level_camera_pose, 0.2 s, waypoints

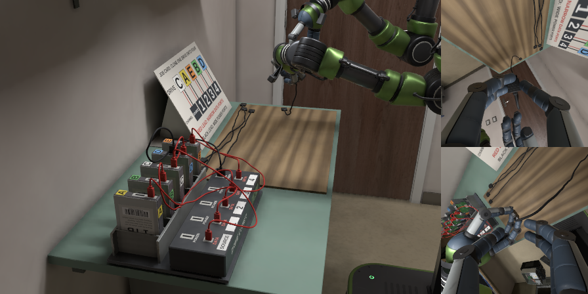R 227 367 1423, -33 92 -19, 70 38 60, 32, tips 0 -25 146, 12 24 147, -12 24 147. L 196 428 1408, 12 66 74, -72 -46 52, 11, tips 0 17 145, 12 -7 146, -12 -17 146. Base. Camera 690, -1 43 90, 100 2 0
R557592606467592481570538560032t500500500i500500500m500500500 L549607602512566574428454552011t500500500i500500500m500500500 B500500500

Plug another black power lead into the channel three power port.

R554599606467592480570538561032 L549607602512566574428454552000t500495498m500507497 B500499500
